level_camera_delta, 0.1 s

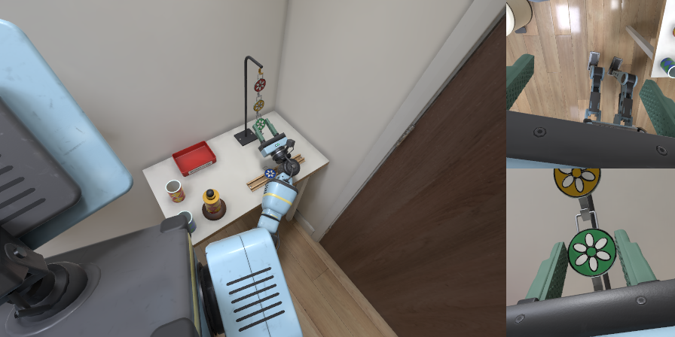R 47 631 667, -52 -40 75, 82 0 57, 49. L -609 317 300, 0 100 0, 94 0 33, 110. Base. Camera 808, 2 81 58, 100 -2 0

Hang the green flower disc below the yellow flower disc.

R499504500502500501494 L500500500 B500500500
